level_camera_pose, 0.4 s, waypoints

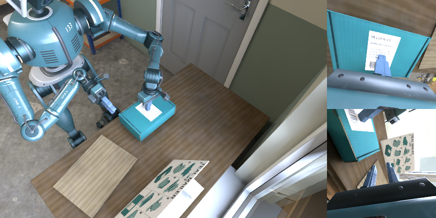R -186 842 566, 70 40 -59, 28 -92 -29, 29. L -30 901 622, -10 99 -10, -71 -14 -69, 0. Base. Camera 986, 4 82 57, 100 -5 0
R453710391570540441528408471029 L492725406490599490429486431000 B500500500

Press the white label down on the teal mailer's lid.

R454711391 L487722410489599490430485431000
